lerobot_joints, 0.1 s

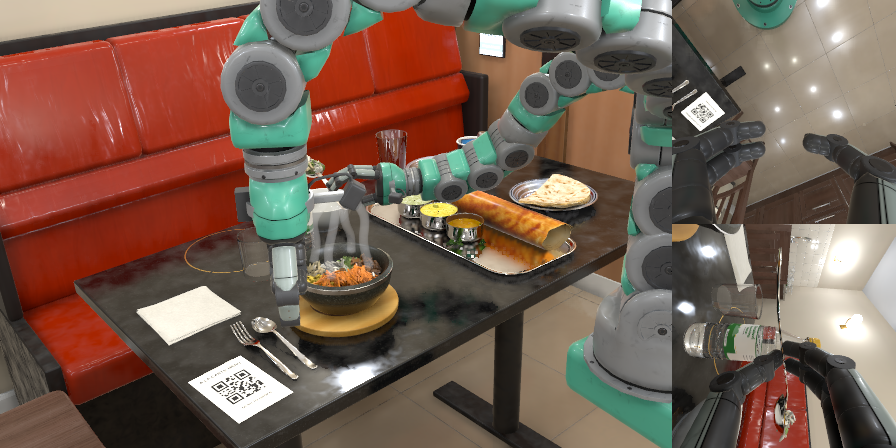R joints -22 23 4 20 -56 -22 19, 784 283 154, 41 91 0, -10 5 99, 0, tips 0 -8 145, 12 5 144, -12 7 147. L joints 37 0 29 17 -60 34 -83, 135 706 331, 0 0 -100, -90 44 0, 36, tips 0 27 129, 12 -26 131, -12 -26 130. Camera -464 977 711, 80 -44 -41, -51 -86 -7
{"right_j1.pos": -22.2, "right_j2.pos": 22.7, "right_j3.pos": 3.7, "right_j4.pos": 19.6, "right_j5.pos": -56.5, "right_j6.pos": -22.4, "right_j7.pos": 19.0, "right_grip.pos": 0, "right_thumb_x.pos": 0.0, "right_thumb_y.pos": -7.8, "right_thumb_z.pos": 145.2, "right_index_x.pos": 11.5, "right_index_y.pos": 4.8, "right_index_z.pos": 144.0, "right_middle_x.pos": -11.5, "right_middle_y.pos": 6.6, "right_middle_z.pos": 147.4, "left_j1.pos": 36.6, "left_j2.pos": 0.2, "left_j3.pos": 29.1, "left_j4.pos": 16.7, "left_j5.pos": -60.2, "left_j6.pos": 33.7, "left_j7.pos": -83.0, "left_grip.pos": 28, "left_thumb_x.pos": 0.0, "left_thumb_y.pos": 27.0, "left_thumb_z.pos": 129.2, "left_index_x.pos": 11.5, "left_index_y.pos": -25.7, "left_index_z.pos": 130.6, "left_middle_x.pos": -11.5, "left_middle_y.pos": -25.8, "left_middle_z.pos": 130.4}

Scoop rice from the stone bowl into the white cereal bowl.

{"right_j1.pos": -23.3, "right_j2.pos": 22.8, "right_j3.pos": 4.1, "right_j4.pos": 19.5, "right_j5.pos": -54.9, "right_j6.pos": -22.2, "right_j7.pos": 18.3, "right_grip.pos": 0, "right_thumb_x.pos": 0.0, "right_thumb_y.pos": 13.9, "right_thumb_z.pos": 133.6, "right_index_x.pos": 11.5, "right_index_y.pos": -22.1, "right_index_z.pos": 125.9, "right_middle_x.pos": -11.5, "right_middle_y.pos": -6.3, "right_middle_z.pos": 141.5, "left_j1.pos": 36.6, "left_j2.pos": 0.2, "left_j3.pos": 29.1, "left_j4.pos": 16.7, "left_j5.pos": -60.2, "left_j6.pos": 33.8, "left_j7.pos": -83.1, "left_grip.pos": 28, "left_thumb_x.pos": 0.0, "left_thumb_y.pos": 27.0, "left_thumb_z.pos": 129.2, "left_index_x.pos": 11.5, "left_index_y.pos": -25.8, "left_index_z.pos": 130.5, "left_middle_x.pos": -11.5, "left_middle_y.pos": -25.9, "left_middle_z.pos": 130.3}
